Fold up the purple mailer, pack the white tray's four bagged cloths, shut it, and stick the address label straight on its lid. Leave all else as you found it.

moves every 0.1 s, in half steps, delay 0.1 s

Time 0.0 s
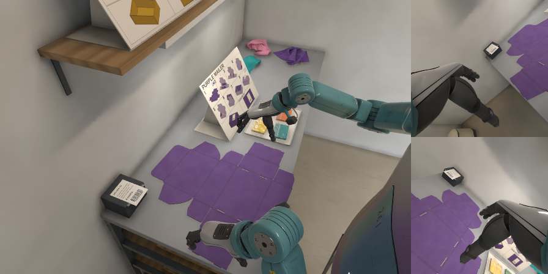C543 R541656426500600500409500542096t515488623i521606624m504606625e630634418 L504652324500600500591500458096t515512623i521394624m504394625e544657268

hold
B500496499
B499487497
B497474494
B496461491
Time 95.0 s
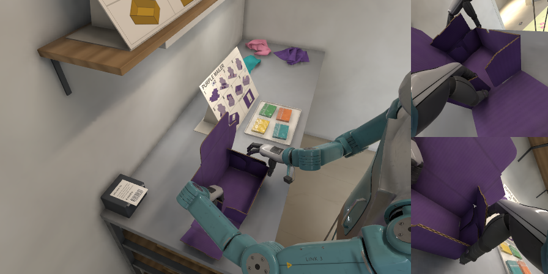C543 R548700431472592527432461563096t515487623i517598626m504607625e637685442 L505717392506600497449501414000t521458622i524446624m505449623e531662321

R484510485492464491500i506497501
R487512490491470488500i506496501
R487516490491476485500
R487518490492478484500t500502501i507494502
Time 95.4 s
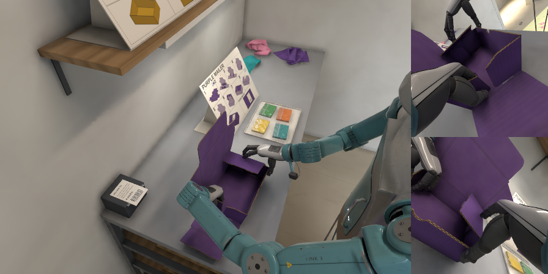C543 R546699429470594517419466548096t516488622i518601625m504607625e639683447 L505717392506600498449501414000t521458622i524446624m505449623e531662321

R487518490492478481500t500503501i506492502
R491522493491478475500t501504501i504492502
R492526494490478471500t501505501i502493502m501496501
R494530495488482467500i501495502m502493502e469480516
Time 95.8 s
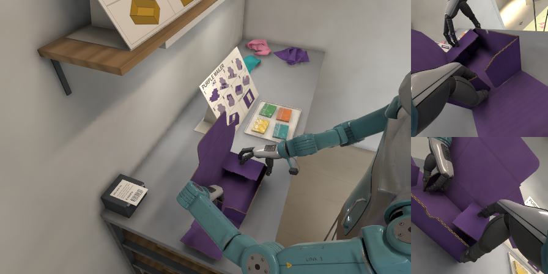C543 R544701426480598509409478536096t515490623i525595627m503613624e635679451 L505717392506600498449501414000t521458622i524446624m505449623e531662321

R495532496486488466500t501502500i497508498m501491502 L505532494
R500530500489494469500i496512497m500490503
R503526502491498473500i496511497m499491502
R506522505493504477500i498506498
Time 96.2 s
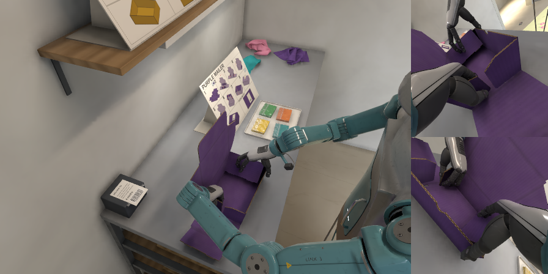C543 R544705425498600501404497529096t516493623i523600626m505608625e630677452 L505717392506600498449501414000t521458622i524446624m505449623e531662321

R507518508494510482500t499496500m498494501
R509516512497508488500t499495500
R512514517499500492500
R517514521501488493500
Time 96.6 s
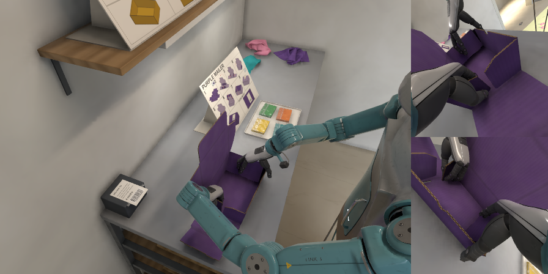C543 R545707425508600497405508531096t515489623i521604625m508607625e627676452 L505717392506600498449501414000t521458622i524446624m505449623e531662321

R519514520499476494500m496492502
R519512520499474494500m495490502
R518512516499478494500m494488502
R514512514499480494500m494487502
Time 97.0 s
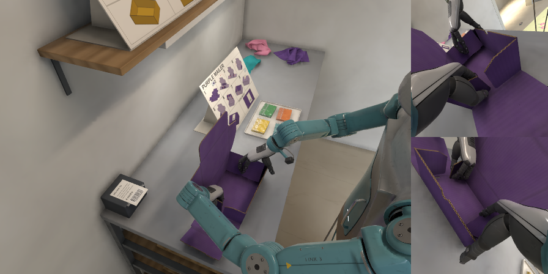C543 R547707427508600498402509515096t515488623i521604625m508611625e631675456 L505717392506600498449501414000t521458622i524446624m505448623e531662321

R514510514501482493500m494486502
R511510511502490494500m494486502 L503532492496500499500
R508510509501498496500m494485502
hold
